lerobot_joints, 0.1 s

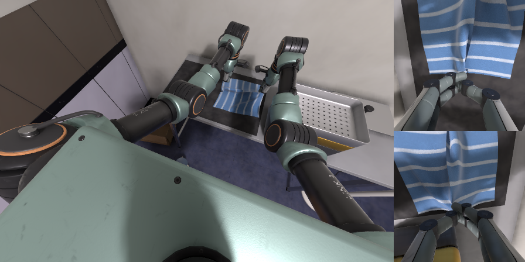R joints 56 -14 51 -10 -98 9, 694 -106 889, 18 0 -98, 98 -1 18, 0, tips 0 1 142, 12 -6 143, -12 -2 145. L joints 60 -15 44 -9 -96 11, 698 89 890, 15 0 -99, -99 1 -15, 0, tips 0 -1 141, 12 5 142, -12 4 143. Torso joints 652. Base. Camera 114 24 1393, 42 17 -89, 37 -93 0
{"right_j1.pos": 56.0, "right_j2.pos": -14.2, "right_j3.pos": 51.5, "right_j4.pos": -10.0, "right_j5.pos": -97.9, "right_j6.pos": 9.2, "right_grip.pos": 0, "right_thumb_x.pos": 0.0, "right_thumb_y.pos": 0.7, "right_thumb_z.pos": 142.4, "right_index_x.pos": 11.5, "right_index_y.pos": -6.0, "right_index_z.pos": 143.4, "right_middle_x.pos": -11.5, "right_middle_y.pos": -1.8, "right_middle_z.pos": 144.6, "left_j1.pos": 60.2, "left_j2.pos": -15.2, "left_j3.pos": 43.7, "left_j4.pos": -9.5, "left_j5.pos": -96.0, "left_j6.pos": 10.6, "left_grip.pos": 0, "left_thumb_x.pos": 0.0, "left_thumb_y.pos": -1.3, "left_thumb_z.pos": 140.9, "left_index_x.pos": 11.5, "left_index_y.pos": 5.0, "left_index_z.pos": 141.8, "left_middle_x.pos": -11.5, "left_middle_y.pos": 4.1, "left_middle_z.pos": 142.7, "t1.pos": 651.6, "forward.pos": 0.0, "left.pos": 0.0, "turn_left.pos": 0.0}

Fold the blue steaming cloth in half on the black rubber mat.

{"right_j1.pos": 55.8, "right_j2.pos": -14.0, "right_j3.pos": 50.6, "right_j4.pos": -9.9, "right_j5.pos": -96.9, "right_j6.pos": 9.2, "right_grip.pos": 0, "right_thumb_x.pos": 0.0, "right_thumb_y.pos": 0.7, "right_thumb_z.pos": 138.4, "right_index_x.pos": 11.5, "right_index_y.pos": -1.0, "right_index_z.pos": 141.4, "right_middle_x.pos": -11.5, "right_middle_y.pos": 0.2, "right_middle_z.pos": 141.6, "left_j1.pos": 60.3, "left_j2.pos": -15.0, "left_j3.pos": 42.5, "left_j4.pos": -8.7, "left_j5.pos": -95.5, "left_j6.pos": 10.8, "left_grip.pos": 0, "left_thumb_x.pos": 0.0, "left_thumb_y.pos": 7.2, "left_thumb_z.pos": 140.9, "left_index_x.pos": 11.5, "left_index_y.pos": -6.6, "left_index_z.pos": 144.3, "left_middle_x.pos": -11.5, "left_middle_y.pos": -6.5, "left_middle_z.pos": 144.3, "t1.pos": 651.6, "forward.pos": 0.1, "left.pos": -0.2, "turn_left.pos": 0.0}
